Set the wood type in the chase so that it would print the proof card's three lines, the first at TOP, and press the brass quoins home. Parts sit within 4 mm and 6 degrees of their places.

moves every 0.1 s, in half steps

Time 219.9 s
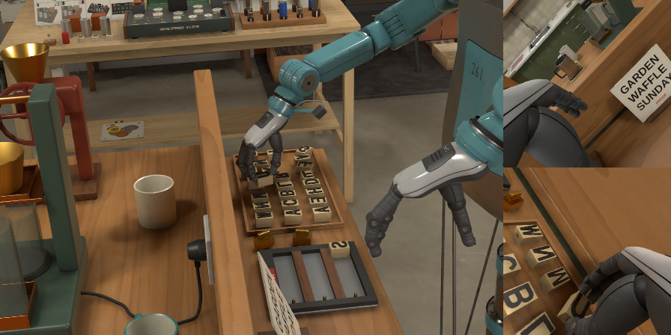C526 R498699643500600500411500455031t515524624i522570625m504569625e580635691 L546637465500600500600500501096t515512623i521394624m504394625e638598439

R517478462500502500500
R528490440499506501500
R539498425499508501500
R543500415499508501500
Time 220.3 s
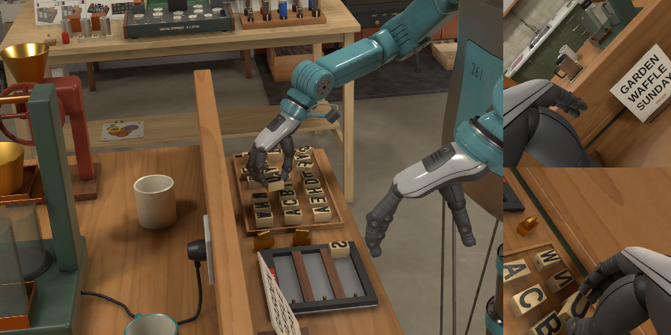C526 R505697630499600500409499459031t515524624i522570625m504569625e582640688 L546637465500600500600500501096t515512623i521394624m504394625e638598439

R543500409500508503500
R543500406500508503500
R545500408500506503500
R545500408499506501500
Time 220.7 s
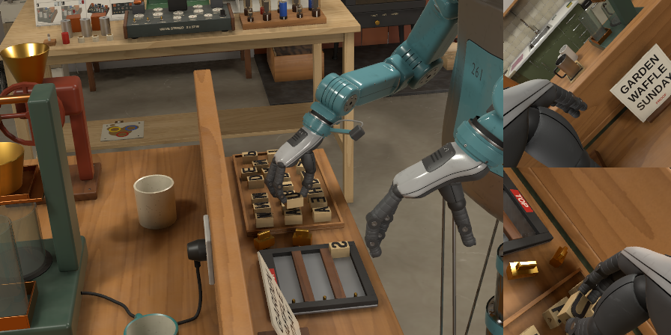C526 R514697610497600500407497464031t515524624i522570625m504569625e586652676 L546637465500600500600500501096t515512623i521394624m504394625e638598439

R545500408499508501500
R545500408500508503500
R545500408500508503500
R545500408500508503500
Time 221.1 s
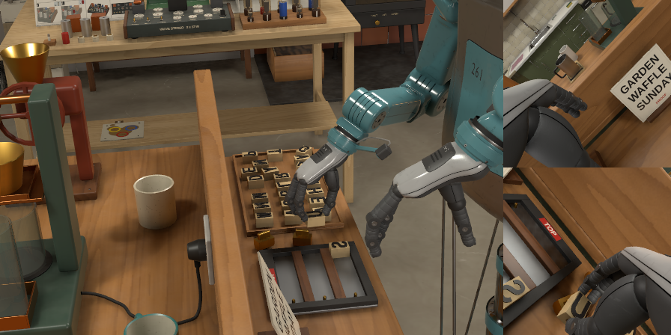C526 R523697590495600499405495470031t515524624i522570625m504569625e590663659 L546637465500600500600500501096t515512623i521394624m504394625e638598439

R545500411500506503500
R543500415500506503500
R537502426499506501500e516514435
R527508444499504501500e505508456
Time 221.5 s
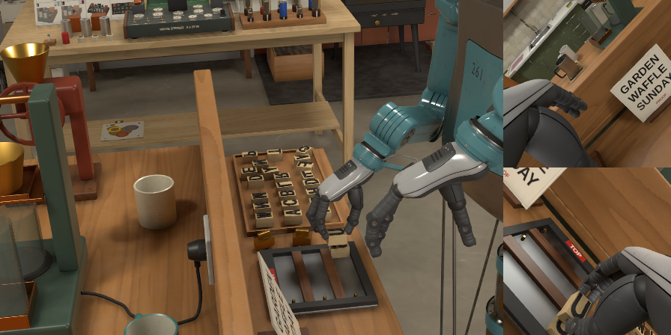C526 R531697575494600499404494474031t515524624i522570625m504569625e594668643 L546637465500600500600500501096t515512623i521394624m504394625e638598439

R518512464e495504477
R509508483500502500500e495500491
hold
hold
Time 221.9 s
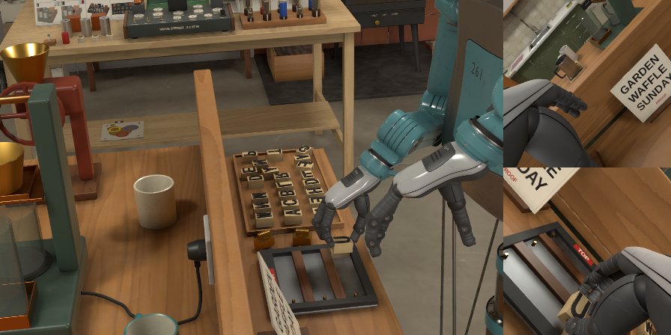C526 R533699570493600499403493476031t515524624i522570625m504569625e594668640 L546637465500600500600500501096t515512623i521394624m504394625e638598439

hold
R500502500501508499500e489500497
R500506500503514500500e483500494
R500512500500512506500
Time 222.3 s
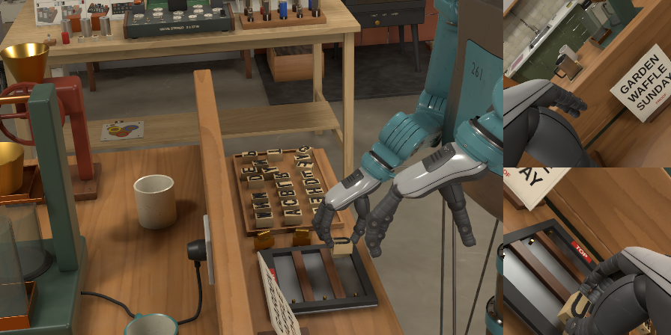C526 R533700570493600501402493482031t515524624i522570625m504569625e592668640 L546637465500600500600500501096t515512623i521394624m504394625e638598439

R504518502498504510500
R504520502500500508500
R503518500
R503512500t503517496i499489498
